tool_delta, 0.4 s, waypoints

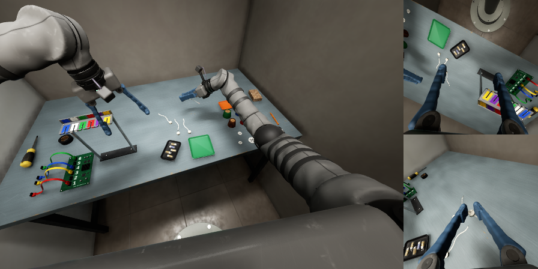R -101 495 661, -80 55 24, 37 13 92, 15. L -251 348 340, 13 99 7, -82 14 -56, 122. Camera 620, 0 78 62, 100 0 0

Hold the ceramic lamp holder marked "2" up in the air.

R550486441493514543485 L466379511535515428420
